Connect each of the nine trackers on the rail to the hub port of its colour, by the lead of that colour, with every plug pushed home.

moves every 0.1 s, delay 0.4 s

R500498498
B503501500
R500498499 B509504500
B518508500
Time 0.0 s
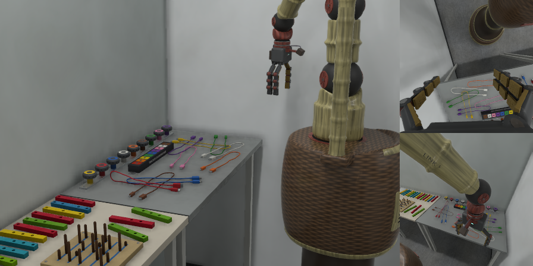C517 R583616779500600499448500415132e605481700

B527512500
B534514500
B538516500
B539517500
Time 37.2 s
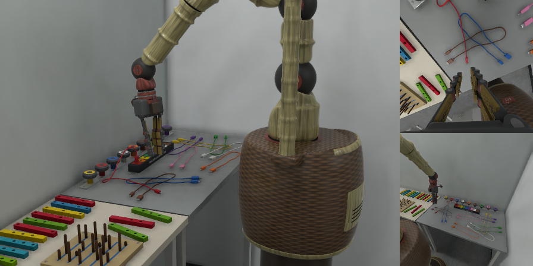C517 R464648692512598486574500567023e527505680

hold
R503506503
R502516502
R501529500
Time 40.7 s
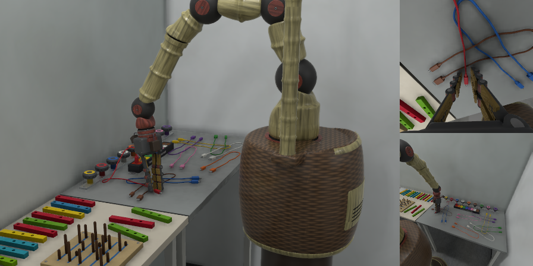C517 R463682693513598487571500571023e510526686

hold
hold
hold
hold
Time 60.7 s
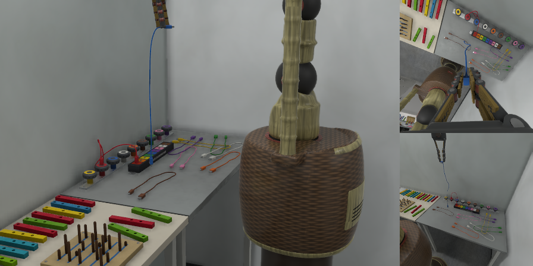C517 R470543729516599501490500600016e553477679

R504494492
R507490482
R513492466500500502500
R517503454499500504500
R517523456499500508500
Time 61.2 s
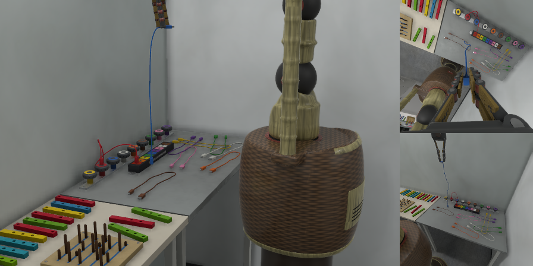C517 R470543729516599501490500600016e553477679

R513542468498500512500
R508555485497500516500
R504559500497500519500
R501557512498501521500
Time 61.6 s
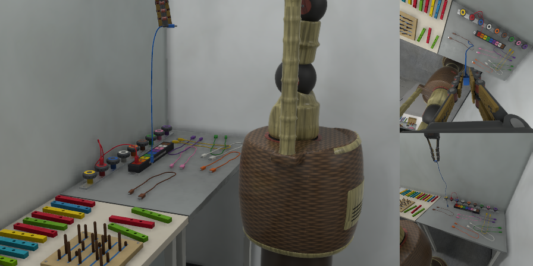C517 R473541719514599502490500600016e562475673

R499553520498502521500
R496547528499503522500
R494543535500505521500
R493538538500507520500
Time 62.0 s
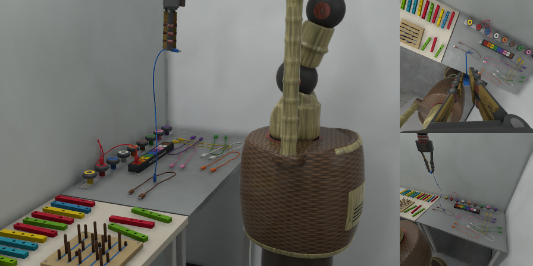C517 R478563707492600499490500599016e577476666

R494535537500507519500
R495531534501507518500
R496528531502507516500
R496525527502506513500
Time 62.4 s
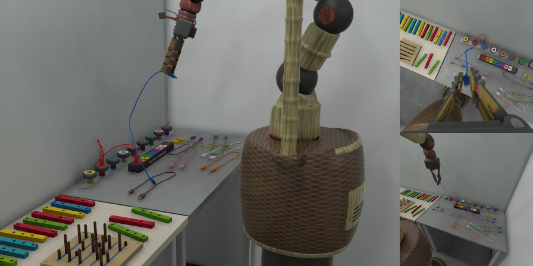C517 R475584717463593497493501600016e581480664

R496523525502506512500
R496523524502506512500
R496523524502506513500
R495525525502506514500
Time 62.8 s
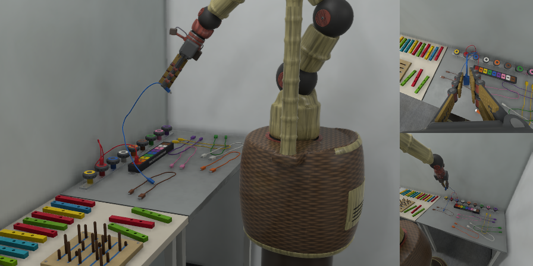C517 R472597729443582500501501600016e577487668

R495528527503506515500
R494531530503507517500
R493534532504507518500
R493534532504508517500
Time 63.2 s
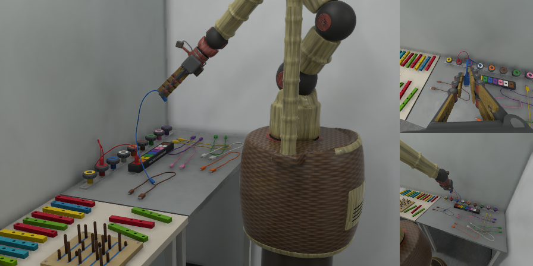C517 R470608740429570506510501600016e574497672

R493533532504508516500
R494532531505508515500
R495532529505508514500
R495532528505507513500
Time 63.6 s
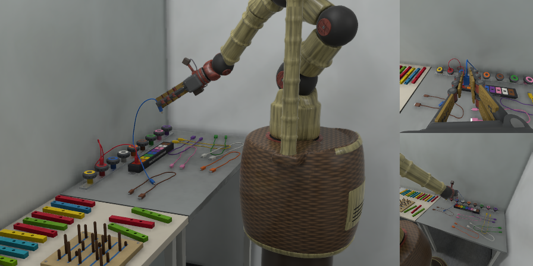C517 R466621751416552514517501598016e569515680

R494534528504507511500
R493537528504506509500
R492540526503505507500
R493544521502504505500
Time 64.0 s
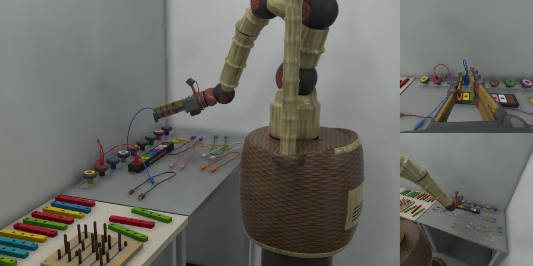C517 R462636764409532525527501596016e558526698

R495546514501503503500
R498537507e486535521
R501525502e487520518
R501512500e490510514
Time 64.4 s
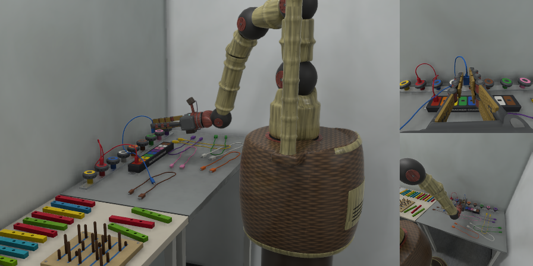C517 R459649773407519532533500594016e549545713

Re493505509
R500499500
hold
hold
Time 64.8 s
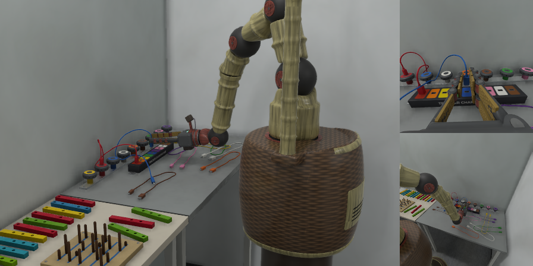C517 R457667779408515535536501593016e543559722

hold
hold
R501498499
R501498498
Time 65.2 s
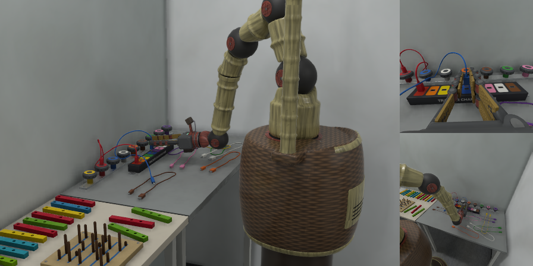C517 R457669779408516535536501593016e542559724

hold
R500497498
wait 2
R501499499
R501499498502500501500
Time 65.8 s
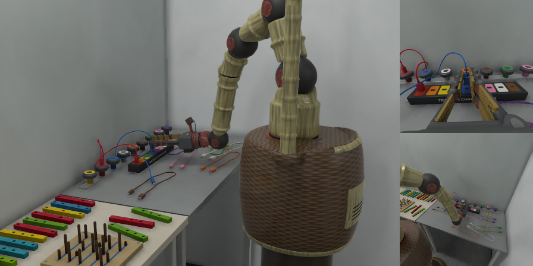C517 R457668778408516535536501593016e542559723

R502499497505501501500
R502500497505501501500
R501501498
R501502498
R501502499
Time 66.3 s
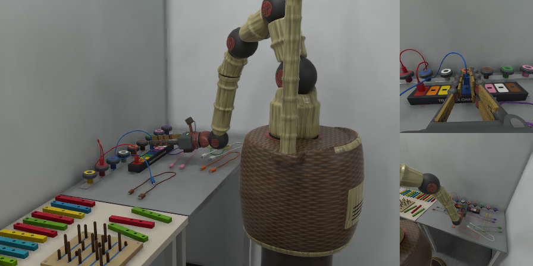C517 R457668778408515535536500593016e542560723

R501502499
R501502499
R501503499
R501505499
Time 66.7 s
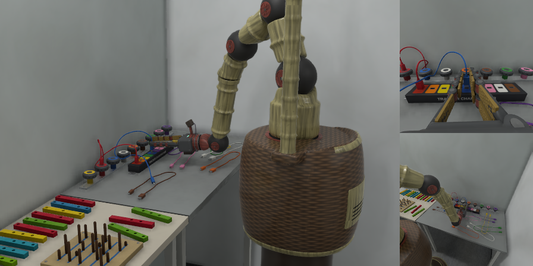C517 R457669778408513537537496593016e541562723

R501507498
R501508498
R501509498
R501511498
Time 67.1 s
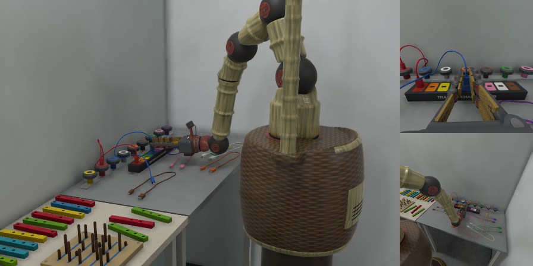C517 R457671778408512537537496593016e541563724

R501510497
R502509497
hold
hold
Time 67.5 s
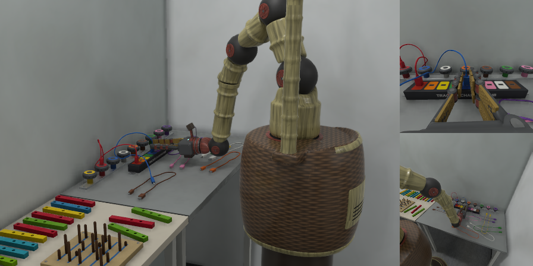C517 R457672778408511537537496593016e541566724

R501504498
R500500498499501497510
R500499498499501498507
R501499498
hold
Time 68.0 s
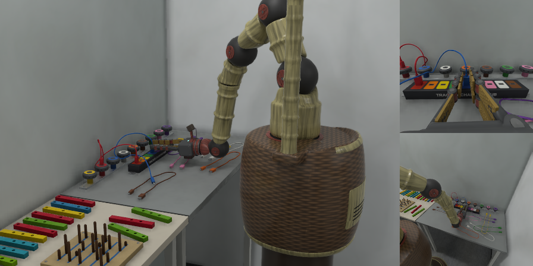C517 R457673778408510537537496593016e540567725

hold
hold
R503497498
R511496495
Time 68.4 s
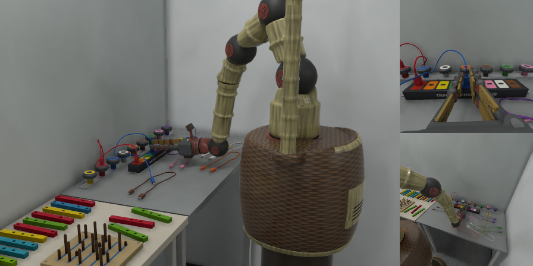C517 R457673778408512538537496593018e540565724

R522492491499500498500
R534486486497500492500
R540480483494499485500
R538476482492494479500
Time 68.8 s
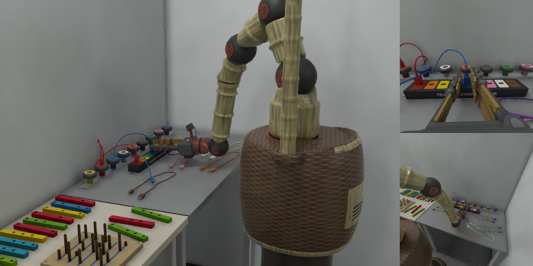C517 R457673778408512537537496593023e541565724

R530474484491487475500
R521476488493480476500
R515480491496474479500
R510485492498470482500
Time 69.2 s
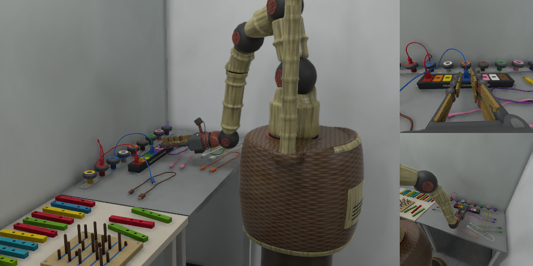C517 R470668773410524536537496593023e548551721

R508487493500469485500
R506489491501468486500
R504489490503465487500
R502490489505462488500
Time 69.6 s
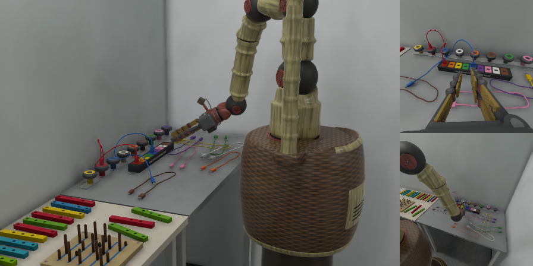C517 R480659767417555511511497599023e556526719

R501491487506460488500
R499491485508459488500
R497491484510457489500
R495491482512456491500
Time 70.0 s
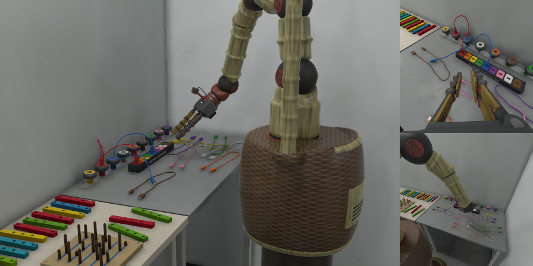C517 R482655764430569481471497596023e553518726

R495492481513455493500
R494493480514455496500
R494494479515455498500
R493494478515455500500
